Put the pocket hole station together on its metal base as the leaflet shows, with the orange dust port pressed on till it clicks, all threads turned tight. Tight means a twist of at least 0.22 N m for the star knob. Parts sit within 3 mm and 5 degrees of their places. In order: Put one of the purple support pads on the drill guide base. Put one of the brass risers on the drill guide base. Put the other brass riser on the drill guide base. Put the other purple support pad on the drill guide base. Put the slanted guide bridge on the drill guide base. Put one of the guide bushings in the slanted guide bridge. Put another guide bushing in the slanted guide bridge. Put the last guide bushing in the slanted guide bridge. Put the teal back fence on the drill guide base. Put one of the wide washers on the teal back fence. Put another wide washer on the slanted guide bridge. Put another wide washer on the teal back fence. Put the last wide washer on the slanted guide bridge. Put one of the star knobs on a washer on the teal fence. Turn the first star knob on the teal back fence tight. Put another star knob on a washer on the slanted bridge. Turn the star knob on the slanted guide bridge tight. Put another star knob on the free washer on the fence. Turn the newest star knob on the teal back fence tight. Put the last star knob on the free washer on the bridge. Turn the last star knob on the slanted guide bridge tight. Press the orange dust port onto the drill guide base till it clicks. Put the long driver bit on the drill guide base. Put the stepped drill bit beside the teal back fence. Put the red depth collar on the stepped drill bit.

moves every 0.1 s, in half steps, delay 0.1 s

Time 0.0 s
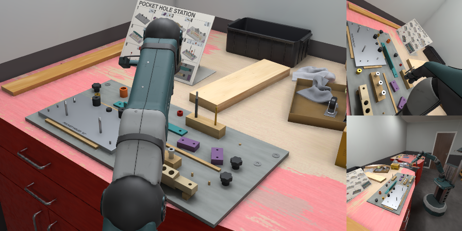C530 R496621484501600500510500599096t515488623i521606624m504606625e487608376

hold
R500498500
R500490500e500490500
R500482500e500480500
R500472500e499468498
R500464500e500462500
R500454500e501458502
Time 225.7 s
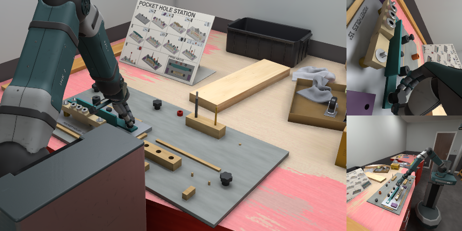C530 R466675553536593509476500597027t515524624i524565625m506567625e446556467

R506498500497536528500t503521494i498489497m499490496
R506498500500538530500t504522493m499489496
R506498500500540530500
R508498499502540529500t506522494
R508498499505540528500
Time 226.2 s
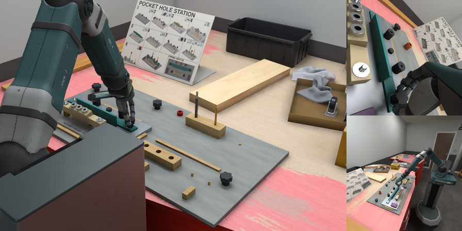C530 R466675553512599499507500600026t513525624i524565626m506567625e447557467

R508498497507540527500i498488496
R508498497509540526500
R508500497509540526500
R507500496511538526500
R508500493515538526500
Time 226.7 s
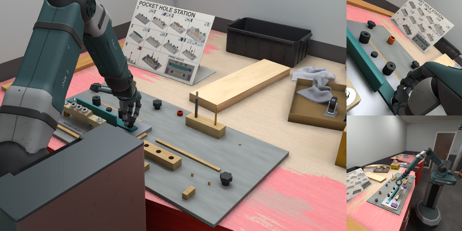C530 R466675554489599505541500591024t514526624i524564625m506566625e449557467

R508500491517538526500
R508500491517534524500
R508502491513528521500
R506500492509518514500
Rt507519494
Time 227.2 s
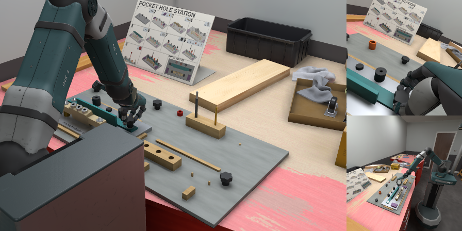C530 R466675554473593524566500575023t513527624i524563625m506567625e450556466

R504500494
hold
Rt505515496i498491497m500491498
Rt502505499i499497499m500497499
Rt500499500i500501500m500501500
Rt500497500i500503500m500503500
Rt500495500i500505500m500505500
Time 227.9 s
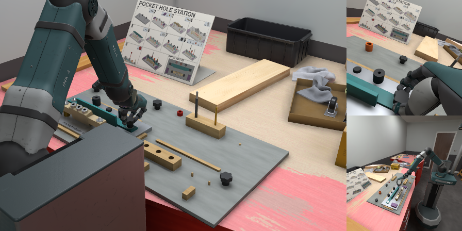C530 R466675553472592527568500573026t514526624i525565626m506568625e450556466

R503500497500500500500t501490500i500512499m500510500
Rt501492500i499512499m500507500
Rt501496500m500504500
Ri499502500
Ri499498500
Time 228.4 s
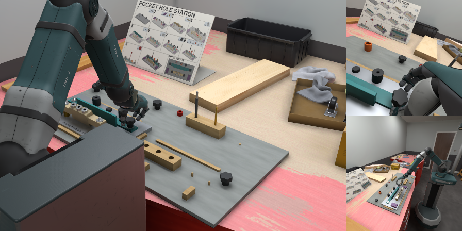C530 R467675553472592527569500573046t514517624i524578625m506577625e450556466

Rt501500501
hold
hold
R498498501492486490500
R497498503484470478500
R496498506479456469500
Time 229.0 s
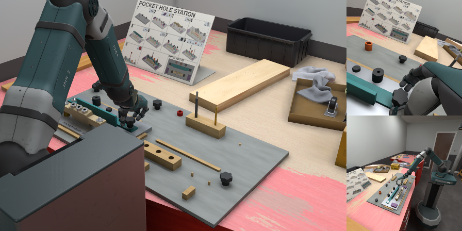C530 R467675553473593524566500575045t515517625i523576625m506577625e450556466

R494498506479450465500
R494498506481446464500
R493498504485446463500
R492500503489446462500
R492500501493446462500
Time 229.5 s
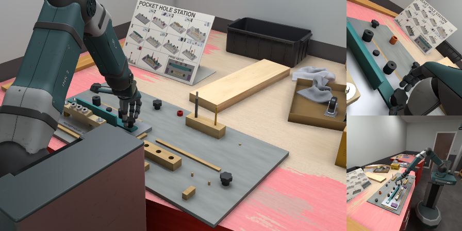C530 R466675553498600501528500596045t515517625i523576625m506577625e449557467

R491500499497446461500
R490502497501446460500
R492502496504454463500
R495502498505464471500
R497500499504480482500
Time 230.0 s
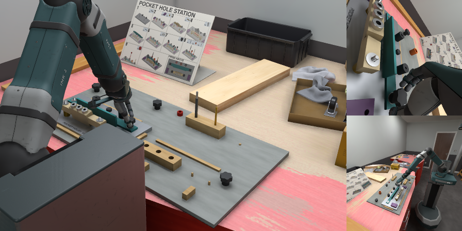C530 R466675553531595506482500598045t515517625i523576625m506577625e446556467

R497500499502492493500
hold
R500500500
Rt500505500i500496501m500496501
hold
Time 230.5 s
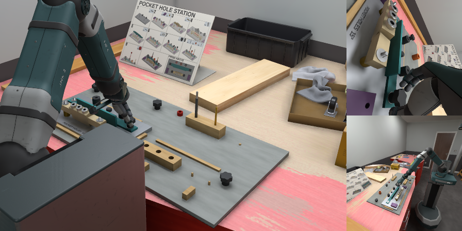C530 R466675553538592511473500596045t515517625i523576625m506577625e446556467

Rt500505499i500496500m500495500
Rt500505500i500494500m500494500
Rt500504500i500494500m500494500
Rt500503500m500495500
Rt500504500i500500499m500494500
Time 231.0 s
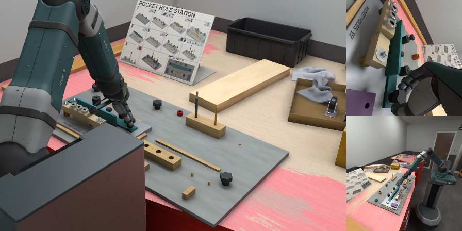C530 R466675553538592510473500596030t516524625i524570626m506569626e446556467

Rt500501499i500498499m500499499
Rt500509498i500493499m500496498
Rt501517495i499489498m500492496
hold
Rm500491497
Ri498490497
Rt501517495
hold
R502498499501502502500t502518495i499490497m499491497
R502498499497512510500
R504498501496524520500t502519495i499489498
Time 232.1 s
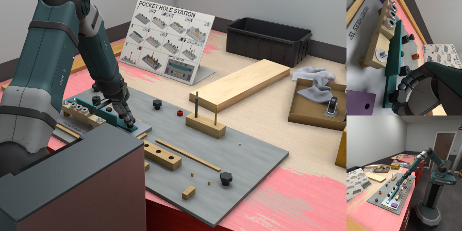C530 R466675553537592510474500597026t515527624i524568625m507567625e446556467

R505498502496532527500t502520494i498489497m499490496
R507498502497536528500t504522493i498488497m499489496
R509498501498538530500t505523493
R508498499500540530500t507523493
R510498499502540529500t508523493
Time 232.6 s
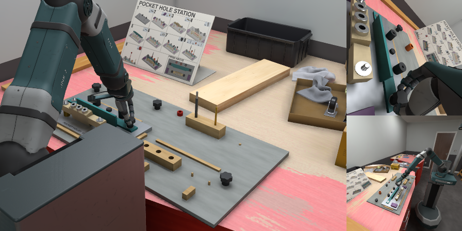C530 R465675554515599500503500600025t511527624i524566625m506567625e447557467

R509498497503540528500
R509500497505542528500t511523493i498490497
R511500494507542527500
R508500493512542528500
R505500496514540527500
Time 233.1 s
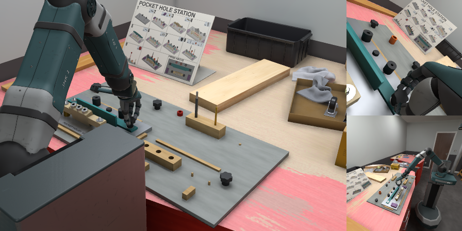C530 R466675553491600504537500593023t510528624i524566625m505566625e449557467

R505500496514538527500t513522493i498489497m500489496
R506500494515538526500
R504500494517534524500t517521494
R505502496515530520500
R503500497511518513500t518521494i497488496m500488496
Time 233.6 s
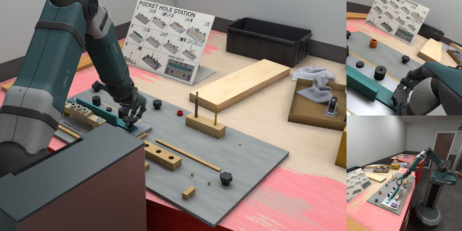C530 R466675553474594522564500577022t508530623i525566626m506567625e450556466

R502500499
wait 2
Rt510510498i498493498m500494498
Rt500499500i500499500m500499500
Rt500498500i500502500m500502500
Rt501496500i500504500m500504500
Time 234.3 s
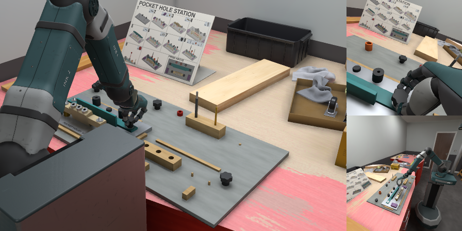C530 R467675553472592526568500573023t507529623i525567626m506567625e450556466

Rt504491501i500509500m500509500
Rt507490501i499508499m500510500
Rt507492501i499505500m500504500
Rt505497501i499501500
Rt502500500
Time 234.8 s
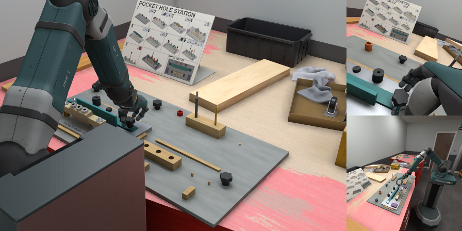C530 R466675553472592527568500573043t513519624i524576625m506577625e450556466

hold
hold
R502478499t500498500i500502500m500502500
R506460494500502500500
R534462469497502497500
R563482443495504491500
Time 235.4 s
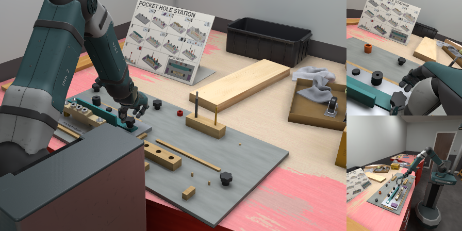C530 R467671553472592527569500573044t515517624i524577626m506577625e450554464

R581496428492504488500
R584502425492504488500
R586502424490506489500
R587504421490506489500
R590504423490506489500
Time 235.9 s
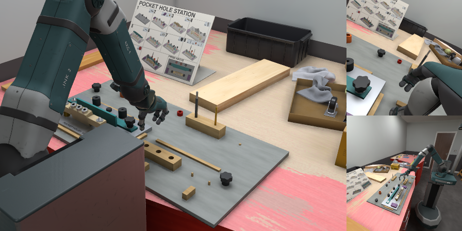C530 R486669535481596522571498570046t515517624i524577626m506577625e456548455

R590504423490506489500
R588504423490508491500
R589504421489508491500
R589504421489508491500
R589504421489508491500
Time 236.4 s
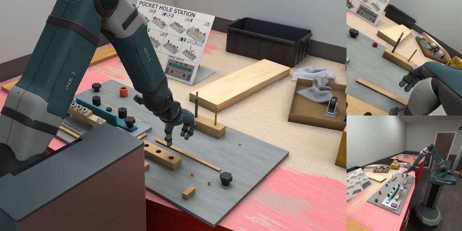C530 R508670516491598514575498566046t515517624i524577626m506577625e464546447

R589504421489508491500
R590506423487506492500
R588508423487506494500
R583510427487506494500
R565516442490506497500
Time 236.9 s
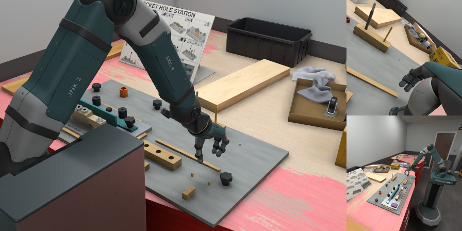C530 R530672497498600505579499561046t515517624i524577626m506577625e473547441

R543518460495504498500
R522512478497502497500
R509504490
hold
hold
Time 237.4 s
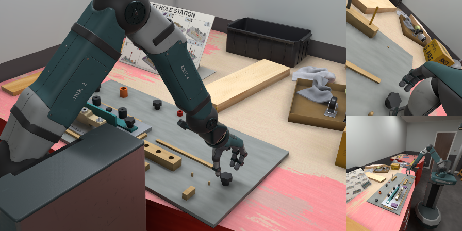C530 R539675488500600500581500559046t515517624i524577626m506577625e478549438

R502514499
R500526500
R500532500
R501526502
R500516500
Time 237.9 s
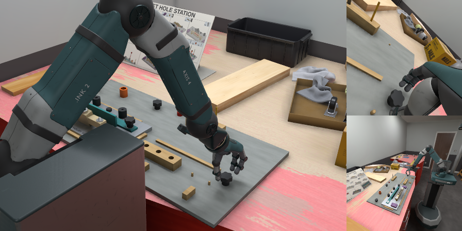C530 R540679488500600500581500559046t515517624i524577626m506577625e481552440

R500506500
hold
hold
Rt501505500i500494500m500495500
hold
Ri500494500m500495500
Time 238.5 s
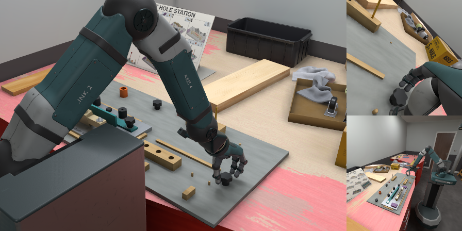C530 R540681488500600500581500559045t515517624i524576626m506577625e482553441

Rt500504500i500493500m500495500
Rt500504500i500493500m500495500
Ri500493499m500495500
Rt500499500i500498499m500495500
Rm500495500
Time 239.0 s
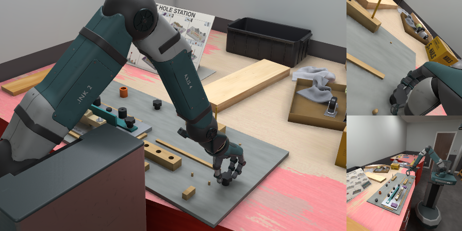C530 R540681488500600500581500559030t515523624i524567626m506568625e482553441

Rm500495500
Rm500498500
Rt500509499i499497500m500498499
Rt501514498i499495499m500497498
Rm500496498
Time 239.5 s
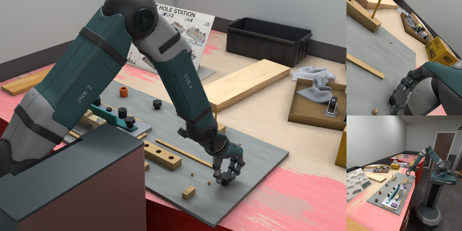C530 R540681488500600500581500559029t515521624i524566625m506564626e482553441

Rt501512497i499494498m500494497
Rt501512497i499493498
Rt501514497i499492498m500492498
Rm500493498
R498498501500500500500t500514497
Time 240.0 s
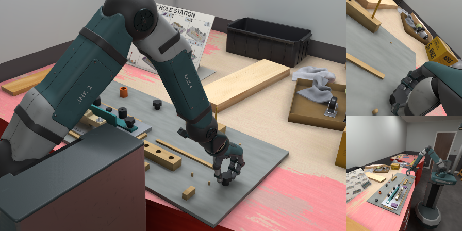C530 R540681488500600500581500559026t515524624i524565625m506564625e482553441

R492484503500498500500
R482468508500496500500
R455460522500490500500
R425462534500484500500
R407462543500480500500
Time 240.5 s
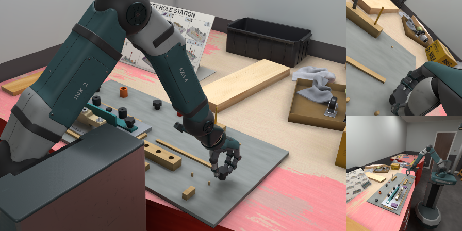C530 R536676490500600500579500562026t515524624i524565625m506564625e477549440

R400462547500478500500t501516496i499492498m500492497
R398462548501478502500t501518496i498491498
R398462548501476502500t501520495i498490497m500491496
R399462550499476503500
R399462550499474503500
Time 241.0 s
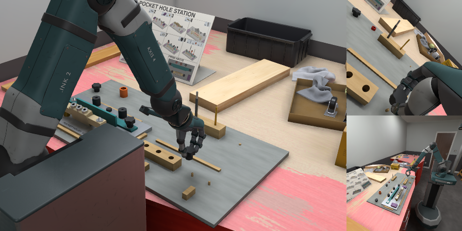C530 R512666500501600500566499575025t515524624i524565625m507564625e463541439

R399462550501476502500
R404464546501476502500
R421472535501482502500
R445480525500486500500
R469490515
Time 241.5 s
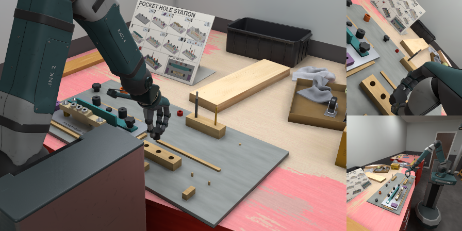C530 R489657511500600500549500587025t515524624i524565625m507563625e451536436

Rt500514497i499493498m499494498
R495498504
hold
Rt501514497
R498500501500500500500
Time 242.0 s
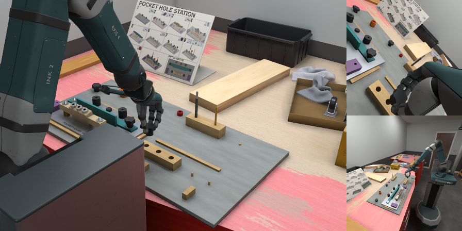C530 R485656513500600500546500589026t515524624i524565625m506564625e449536436

hold
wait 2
B503500500
B513500501
R499500503 B528500502
B543500503
